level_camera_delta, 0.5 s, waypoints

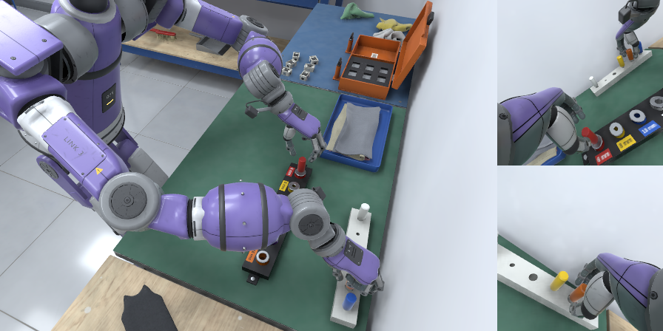R 212 674 309, 6 100 -3, 92 -7 -39, 34, tips 15 23 124, 24 71 126, 6 72 125, -10 40 66. L 140 631 633, 10 99 -5, -91 11 39, 35, tips 15 -22 124, 24 -72 125, 6 -72 125, -10 -40 66. Base. Camera 731, 0 73 68, 100 0 0

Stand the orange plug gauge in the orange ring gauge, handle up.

R500500500500500500491t501504500i500496500m500496499r501500500 L500500500500500500499t500499500i500501500m500501500r500500499 B500500500
